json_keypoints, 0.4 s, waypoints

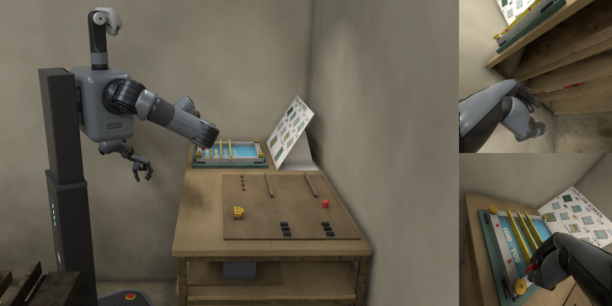R 511 54 984, 0 -2 -100, 99 10 0, 13, tips 16 33 123, 25 62 124, 6 62 124, -14 43 57. L 290 262 787, 1 0 -100, -100 0 -1, 30, tips 17 -24 124, 26 -70 125, 6 -70 125, -13 -41 66. Base. Camera -429 -1719 1597, 50 81 -31, 86 -52 1
{"right": {"points": [510.6, 55.9, 1103.5, 494.9, 52.1, 983.5, 527.4, 55.4, 983.5], "thumb": [16.5, 33.0, 123.3], "index": [24.9, 62.1, 124.0], "middle": [5.6, 62.3, 124.5], "ring": [-13.6, 43.1, 56.6]}, "left": {"points": [289.0, 261.9, 907.2, 264.8, 261.9, 787.0, 314.5, 261.8, 787.3], "thumb": [16.5, -23.7, 123.8], "index": [25.6, -70.1, 124.9], "middle": [5.6, -69.9, 124.9], "ring": [-13.1, -40.6, 66.5]}, "base": [0.0, 0.0, 0.000]}

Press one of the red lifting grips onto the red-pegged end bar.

{"right": {"points": [510.1, 102.4, 1091.4, 500.8, 99.8, 971.4, 521.1, 102.5, 971.5], "thumb": [18.7, 55.5, 115.2], "index": [23.9, 52.3, 120.8], "middle": [5.6, 49.0, 118.6], "ring": [-13.5, 42.7, 56.5]}, "left": {"points": [288.6, 261.8, 907.6, 264.2, 261.7, 787.5, 314.2, 261.7, 787.7], "thumb": [16.6, -23.5, 123.8], "index": [25.5, -70.1, 124.9], "middle": [5.6, -69.8, 124.4], "ring": [-13.4, -40.7, 66.0]}}
